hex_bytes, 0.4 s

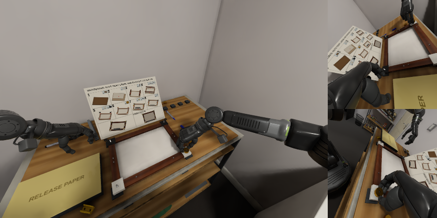R 111 480 326, -1 100 1, -99 0 -13, 13, tips 10 33 123, 24 65 125, 6 58 122, -10 42 56, -22 41 51. L -350 399 285, 0 100 0, -61 0 -79, 51, tips 15 -13 124, 24 -80 126, 6 -80 126, -10 -40 66, -21 -39 60. Base. Head 0 30. Camera 533, 0 59 81, 100 0 0

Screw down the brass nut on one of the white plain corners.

8057FD80080A810C2FFF68148517D87F47D47F98007D07F8800800800800800800800800800800800800770800800800800800800800800800800800800800800800800800800800800
